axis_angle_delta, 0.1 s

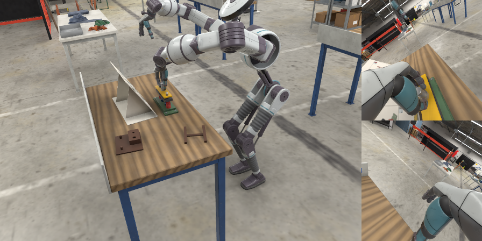R 591 -516 334, 1 1 -100, 31 -95 -1, 119, tips 21 -14 152, 30 130 154, 6 130 155. L 657 6 147, -1 2 -100, -7 100 2, 26, tips 22 -35 153, 34 -81 154, 9 -81 154. Base. Camera 1108 1621 894, -27 -81 -52, -93 36 -8

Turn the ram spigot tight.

right position: 0.1 -0.1 -0.1; thumb: 0.0 0.0 0.0; index: 0.0 0.0 0.0; middle: 0.0 0.0 0.0
left position: 0.0 -0.2 0.2; rotation: -0.04 -0.04 1.00 17.4; gripper: 2.5; thumb: 0.0 0.0 0.0; index: 0.0 0.0 0.0; middle: 0.0 0.1 0.0
base: 0.0 0.0 0.0
